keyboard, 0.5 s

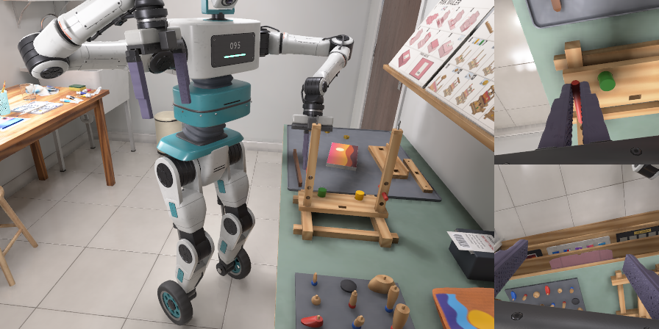R -176 230 772, 12 99 -7, 45 0 89, 128. L 216 499 1024, -4 94 -33, 99 0 -11, 11. Base. Camera 1379, 1 44 90, 100 -3 0

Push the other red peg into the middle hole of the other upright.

L> a1 f5 s10 x11
